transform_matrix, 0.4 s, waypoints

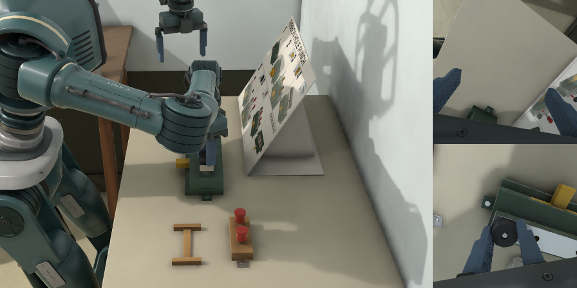R 379 -39 896, 0 0 -100, -52 85 0, 30. L 323 338 992, -1 0 -100, 94 34 -1, 110. Base. Camera 356 -1261 1673, 3 85 -52, 100 -4 0
right matrix: -0.852 -0.523 0.001 0.379 -0.523 0.852 -0.004 -0.039 0.001 -0.004 -1.000 0.896; gripper: 0.030
left matrix: -0.336 0.942 -0.008 0.323 0.942 0.336 -0.003 0.338 0.000 -0.009 -1.000 0.992; gripper: 0.110
base: 0.000 0.000 0.000

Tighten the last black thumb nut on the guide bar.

right matrix: -0.953 0.302 0.004 0.380 0.302 0.953 0.001 -0.039 -0.003 0.003 -1.000 0.896; gripper: 0.024
left matrix: -0.336 0.942 -0.009 0.323 0.942 0.336 -0.003 0.338 0.000 -0.009 -1.000 0.992
